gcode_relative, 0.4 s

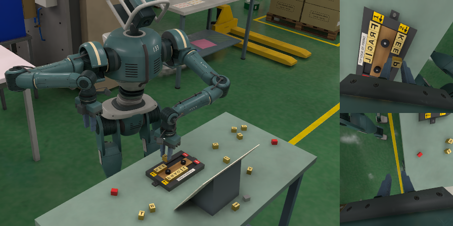R 291 -327 260, 0 1 -100, 95 33 0, 28. L 392 -22 75, -1 -1 -100, -92 -39 1, 25. Base. Camera 1587 -788 1163, -72 46 -52, 51 86 6

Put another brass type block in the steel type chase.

T2 G91 G1 X8.2 Y6.1 Z-17.0 A-0.1 B-0.5 C-6.0 S16.6
